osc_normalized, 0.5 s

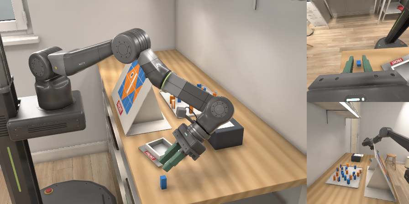R 378 -577 89, -75 0 -66, 0 100 0, 26. Base. Camera 163 -1298 650, 23 87 -43, 96 -27 -3

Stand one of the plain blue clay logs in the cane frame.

[-0.087, 0.007, -0.028, -0.011, -0.838, -0.013, 0.52, 0.000, 0.000, 0.000]
